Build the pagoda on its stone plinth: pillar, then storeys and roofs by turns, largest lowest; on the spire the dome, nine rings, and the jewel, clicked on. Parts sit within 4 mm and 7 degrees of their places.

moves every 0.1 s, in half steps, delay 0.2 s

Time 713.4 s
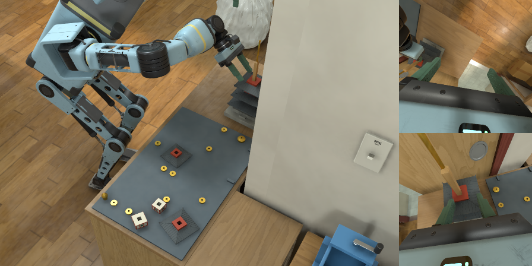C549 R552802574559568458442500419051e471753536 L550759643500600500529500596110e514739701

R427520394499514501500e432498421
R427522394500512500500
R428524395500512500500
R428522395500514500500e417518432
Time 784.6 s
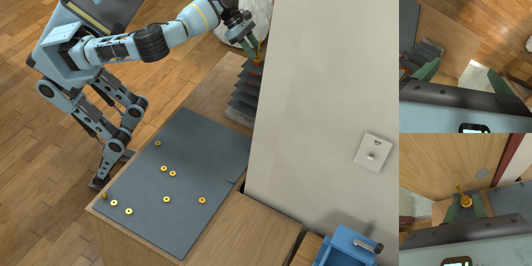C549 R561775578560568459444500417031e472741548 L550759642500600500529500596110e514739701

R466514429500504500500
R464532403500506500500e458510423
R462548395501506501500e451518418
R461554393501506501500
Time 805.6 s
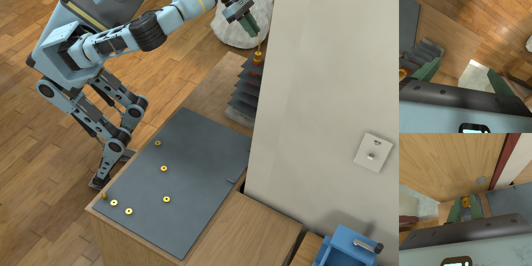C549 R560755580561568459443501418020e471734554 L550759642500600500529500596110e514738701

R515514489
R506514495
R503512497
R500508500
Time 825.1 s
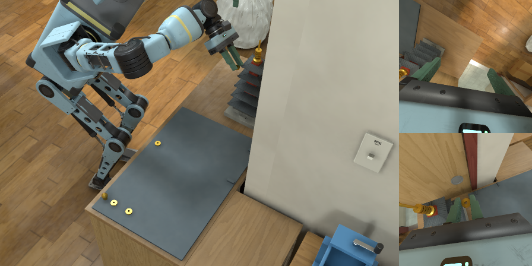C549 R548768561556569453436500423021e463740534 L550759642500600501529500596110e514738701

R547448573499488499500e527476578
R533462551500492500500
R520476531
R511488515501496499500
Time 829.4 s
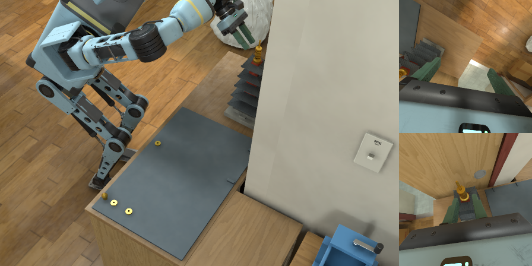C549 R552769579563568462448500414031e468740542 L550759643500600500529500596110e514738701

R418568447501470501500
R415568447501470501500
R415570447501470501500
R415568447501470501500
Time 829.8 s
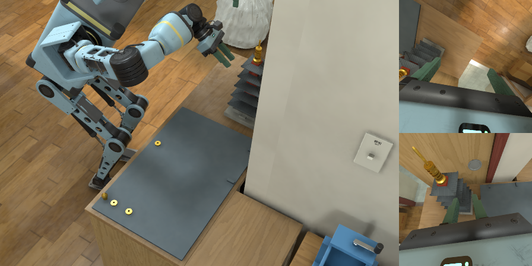C549 R534783568569568477468500405031e453747518 L550759642500600500529500596110e514738701

R415568447499470501500e385554420
R415568447499470501500e375556432
R415568450501470501500e364564444
R414570449501470501500e355566461
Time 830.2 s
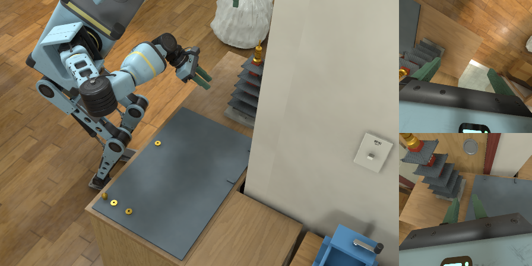C549 R515798557573568493491500400031e428760500 L550759642500600500529500596110e514738701

R412570447499468501500
R412570447499468501500
R411570448501470501503
R416566451501472501500
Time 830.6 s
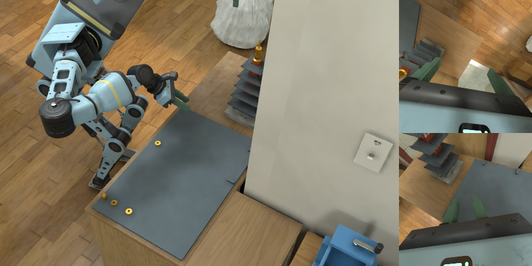C549 R496813546572568511515501401031e395774495 L550759642500600500529500596110e514738701

R419564454499472501500
R433562461499474501500e410520535
R448562469499480501500e442518528
R467550481500488500500e469510517
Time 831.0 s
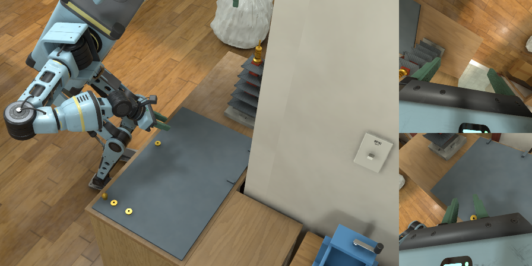C549 R478828536569568527535501406034e369781502 L550759643500600500529500596110e514738701

R485536492500494500500
R495522497
R499512499
hold
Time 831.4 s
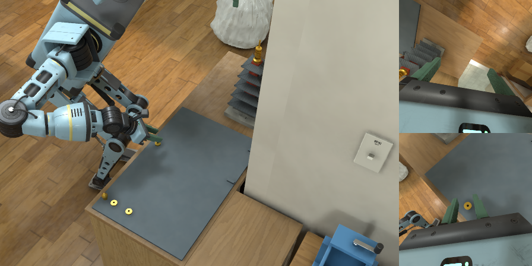C549 R475835534568568529539501408034e365782504 L550759643500600500529500596110e514739701

R500502500
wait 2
R503516503
R504530504
R503536503
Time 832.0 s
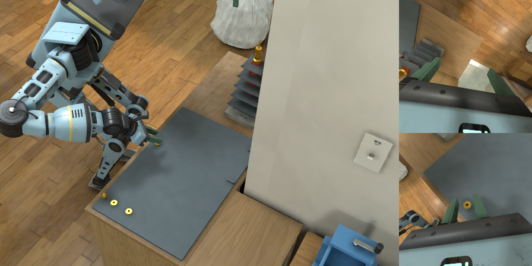C549 R475836534568568529539501408034e365782504 L550759642500600500529500596110e514739701

R501532501
R499524501
R499514501
hold
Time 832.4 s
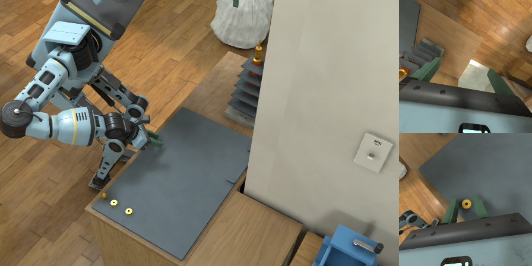C549 R476843535568568529539501408034e368781502 L550759642500600500529500596110e514739701

R501504499500500500500
R500504497500500500478
R499504499
hold
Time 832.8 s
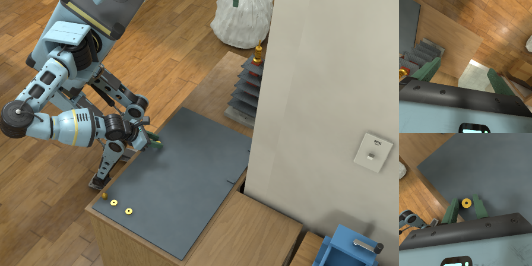C549 R476844535568567529539501408031e368781502 L550759643500600500529500596110e514739701

hold
hold
hold
R500488500500500500490
R503470500
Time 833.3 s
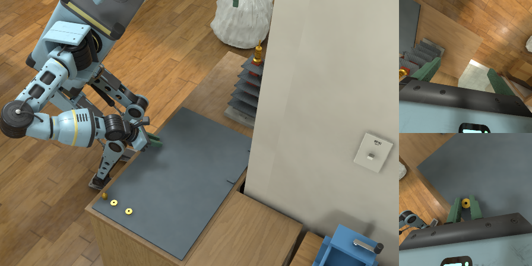C549 R476844535568567529539501408020e368781502 L550759643500600500529500596110e514739701

R521444508500506500500
R540428521500514500500
R559422530499520501500
R572424535500524500500
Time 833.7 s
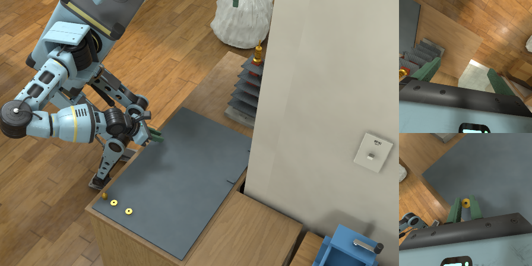C549 R481831538569568525532501405019e370781501 L550759642500600500529500596110e514739701

R579424540501528499500
R583420541501530499500e630458475
R584418543500530500500e641444489
R584420546500528500500e642434502
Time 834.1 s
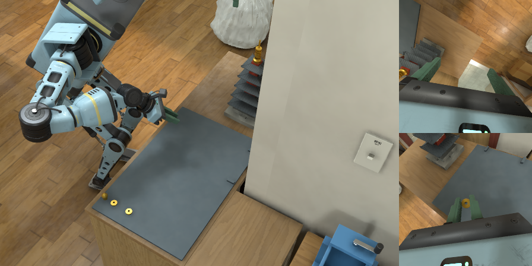C549 R496817545572568513516501401019e393775495 L550759642500600501529500596110e514738701

R581422546500528500500e638434519
R583420544501528499500e630432534
R581420546501528499500e622428549
R581420546499528499500
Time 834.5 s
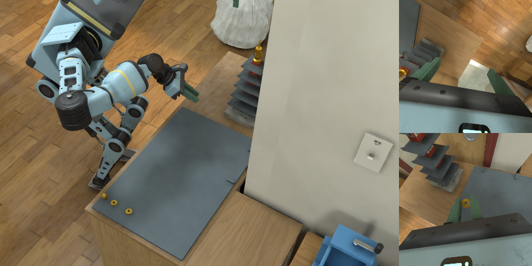C549 R514800554573569497495501400019e424760499 L550759642500600500529500596110e514738701

R581420546499528499500
R581420546500528500500
R580422547500526500500
R580424547499526499500e577446595
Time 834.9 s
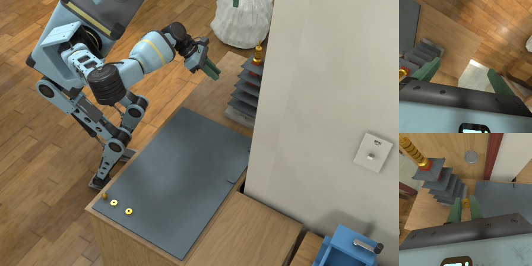C549 R532782564570569481473500404019e447746514 L550759642500600501529500596110e514738701

R580422547499528499500
R578422545499528499500
R569432541500524500500
R558444531501518499500
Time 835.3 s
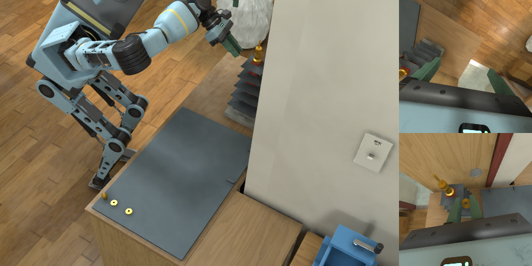C549 R551763575564569465452500412019e463736536 L550759643500600500529500596110e514738701

R540460521500512497500
R525476513499508499500
R514488506499504499500
R508494503
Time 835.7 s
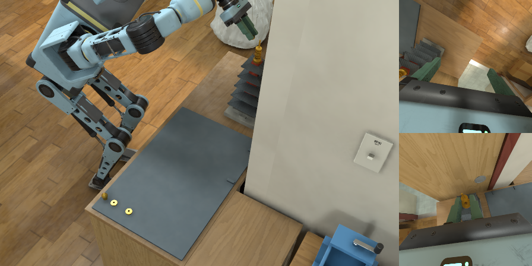C549 R559756579561568460445500417019e469734552 L550759642500600500529500596110e514738701

R503496500500502500500
hold
R500500500
hold
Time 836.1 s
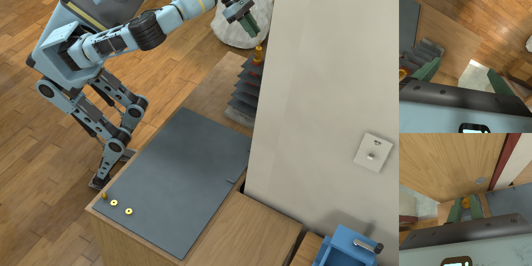C549 R560755579560568459444500417019e470733554 L550759642500600500529500596110e514738701

hold
R515502492
R526504484
R524508484
R515510489
R507512493
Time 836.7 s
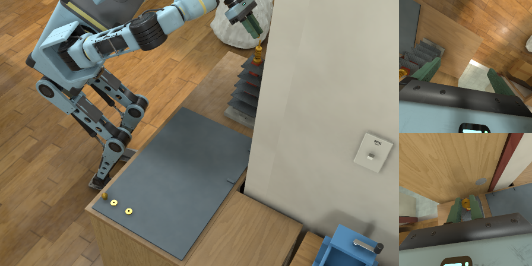C549 R563755577560568459443500418019e471735555 L550759643500600500529500596110e514738701

R501514499
R500510500
hold
hold
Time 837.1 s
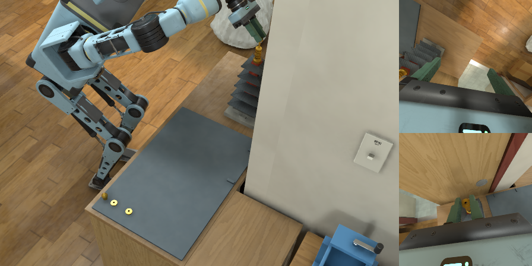C549 R565758576561568459444500417019e472736554 L550759642500600500529500596110e514738701

hold
R500508500
R500518500
R500528497
R500530497
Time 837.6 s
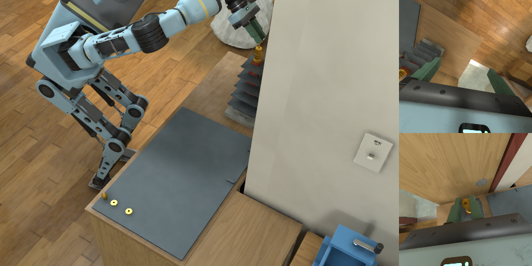C549 R565759576561568459444500417019e472737554 L550759643500600500529500596110e514738701

R500524500
R500516500
hold
hold
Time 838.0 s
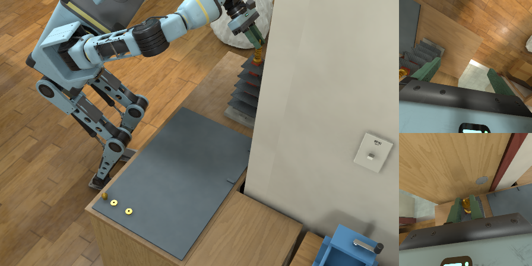C549 R565765576560568459444500417019e473739552 L550759642500600500529500596110e514738701

hold
R500502500500500500512
hold
hold
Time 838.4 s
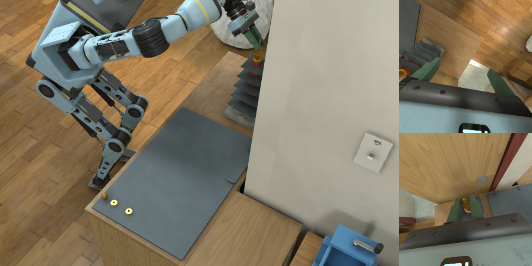C549 R565766576561568459444500417031e473739552 L550759642500600500529500596110e514738701

hold
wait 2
R487496509
R472492517
R458494516e482480486
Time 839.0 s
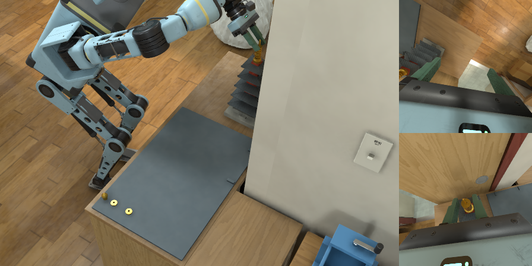C549 R563765577561568459444500417031e472739551 L550759642500600500529500596110e514739701

R446502506
R436516474
R430532442
R422544422501502501500
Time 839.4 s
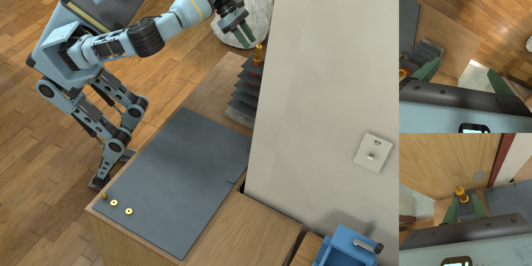C549 R552766577561568459444500417031e467736544 L550759643500600500529500596110e514739701

R418548415
R418548415e429520408
R417548416e427532412
R417546416500502500500
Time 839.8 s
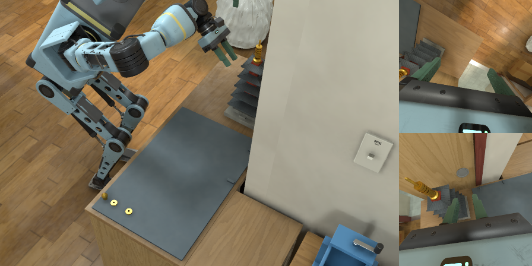C549 R535776559560568459443500418031e454740523 L550759642500600500529500596110e514739701

R417548416
R417550416
R418548418500502503500
R418548418e395566446
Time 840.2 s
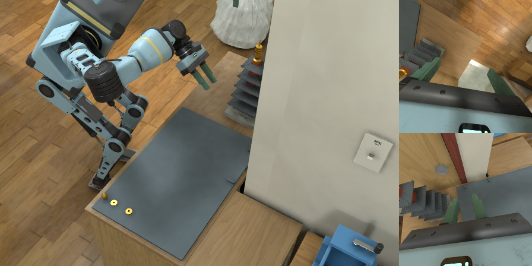C549 R516787541560568459443501418031e435750506 L550759642500600500529500596110e514738701

R417548416500502500500
R417546416500502500500
R415546417
R417548419500502500500
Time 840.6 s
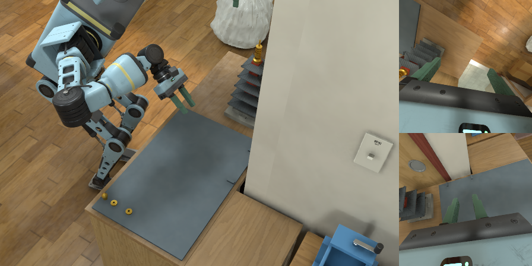C549 R498797524560568458442501419031e409764496 L550759642500600500529500596110e514739701

R417548416
R417550416501502501500
R415550417e371560545
R417548416499502501500
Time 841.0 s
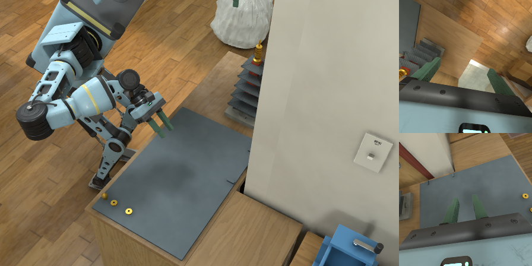C549 R478809504559569458441502419031e378778498 L550759642500600500529500596110e514738701

R418548418
R415550417
R415548417e417526566
R417548419500502500500e431522561
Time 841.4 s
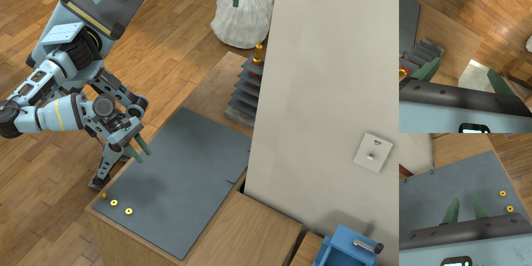C549 R463818489559568457441501419031e354788511 L550759642500600500529500596110e514738701

R419550422e448512552
R431552433e464502538
R450550451e482502522
R470542470
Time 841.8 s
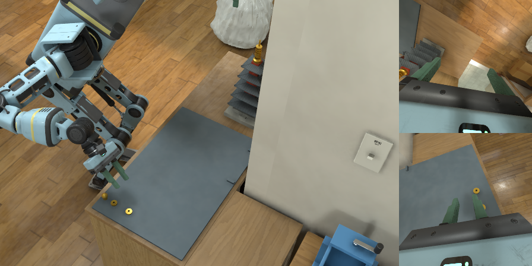C549 R446829472559568457440502420031e342790522 L550759642500600500529500596110e514738701

R486530488
R497518497
R500510500
hold
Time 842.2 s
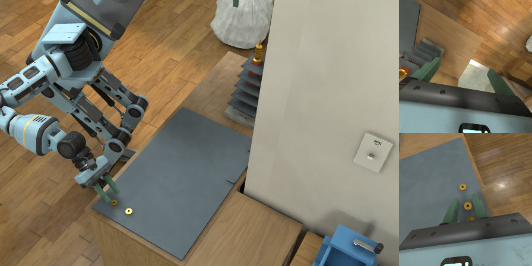C549 R442836468559568457440502420031e341791524 L550759643500600500529500596110e514739701

hold
hold
R503514500
R503530500
R501536499
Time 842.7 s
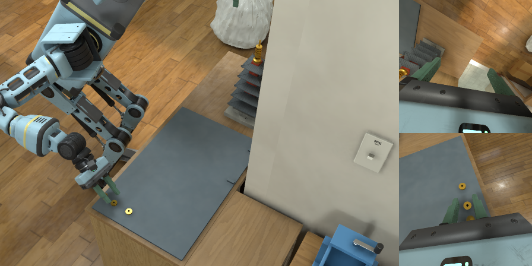C549 R442837468559568457440502420031e341791524 L550759642500600500529500596110e514739701

R500532500
R500522500e500512503
R500512500
hold
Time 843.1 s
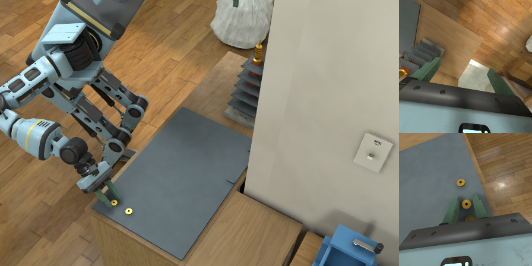C549 R443844468559568457440502420031e342793523 L550759642500600500529500596110e514738701

hold
R500502500500500500481
hold
hold
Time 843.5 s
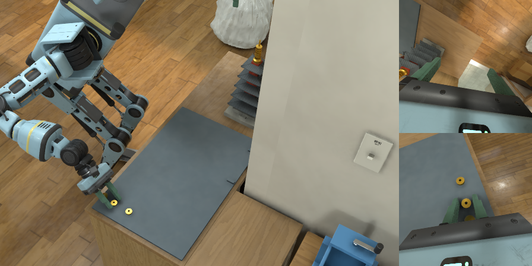C549 R443845468560568457440502420031e342794523 L550759643500600500529500596110e514738701

hold
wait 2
R500486500501500501490
R503466503
R523446522
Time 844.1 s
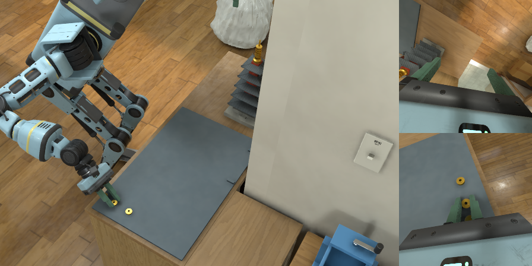C549 R443845468559568457440502420020e342793523 L550759643500600500529500596110e514738701

R544436544
R566434562e530506470
R580438574e546506456
R585440580
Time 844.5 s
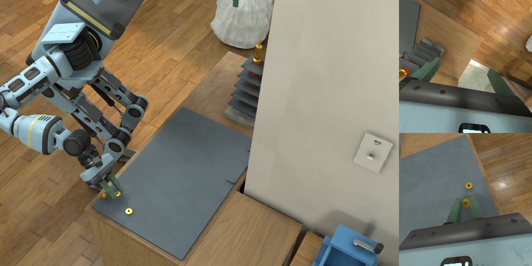C549 R449833474559568457440502420020e345792520 L550759643500600500529500596110e514738701

R585442580
R585442580
R586440581499498499500
R588440580
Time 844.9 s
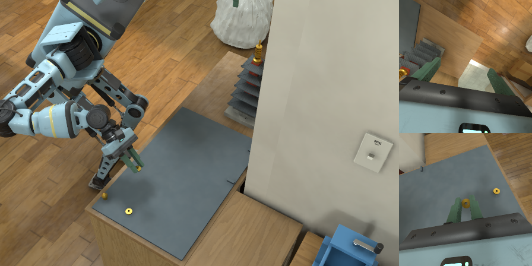C549 R467820492559569457440502420019e362787506 L550759642500600500529500596110e514738701

R586440581
R586440581
R586442581500498500500
R586442581
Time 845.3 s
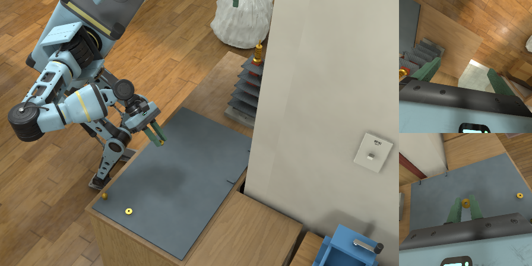C549 R485807509559568457441501420019e390774496 L550759642500600501529500596110e514738701

R585440583501498499500e634430514
R586440584501498499500e629428530
R588440583e622434541
R586442581500498500500e613440552
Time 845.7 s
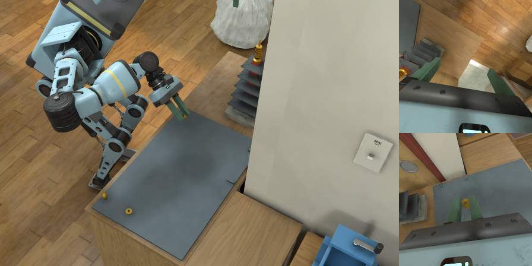C549 R503794526559569458441501419019e419759498 L550759642500600501529500596110e514738701

R586442581
R585440583
R586442584500496500500
R585442583e582458582
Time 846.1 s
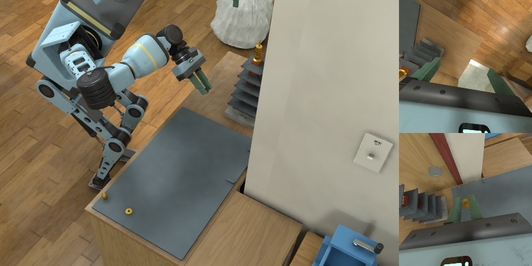C549 R525779546559569458442501419019e443747511 L550759642500600501529500596110e514738701

R586442581499498499500
R585440583
R583442581
R577448574500498497500
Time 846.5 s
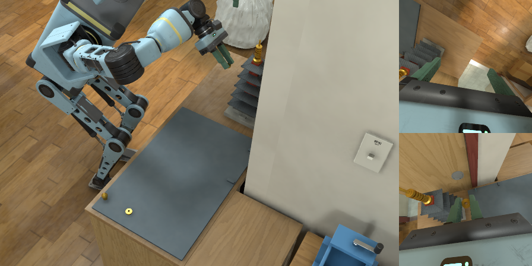C549 R541768561559569458443500418019e460739531 L550759642500600501529500596110e514739701

R566456562
R546468542499498499500
R528478526
R515488511
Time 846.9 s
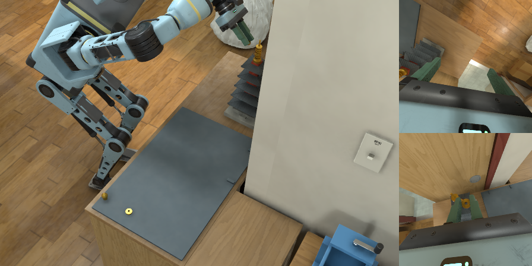C549 R558757577560568459443500418020e470736550 L550759643500600500529500596110e514738701

R508494506
hold
hold
R501500499
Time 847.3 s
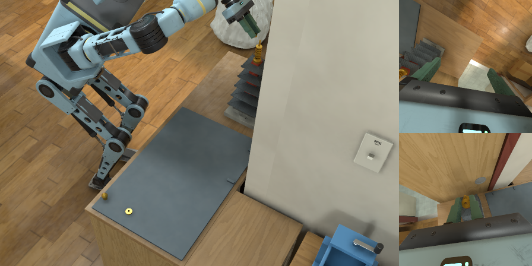C549 R560755579561568459444500417019e471736553 L550759642500600500529500596110e514739701

hold
R500500500
hold
hold
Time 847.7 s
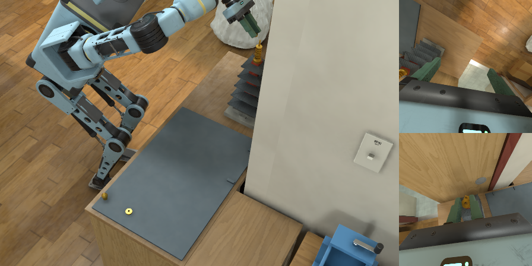C549 R560755579561568459444500417019e471736553 L550759642500600500529500596110e514739701

hold
R513502491
R525504483
R522508486
R513512491
R506514495
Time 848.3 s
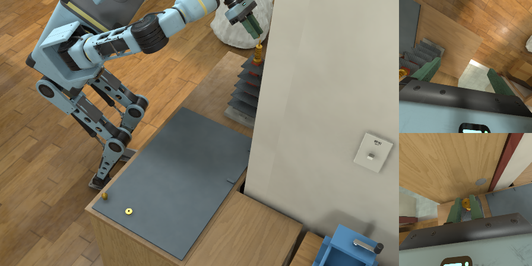C549 R564755577561568459444500417019e472737554 L550759642500600500529500596110e514739701

R503514497
hold
hold
hold
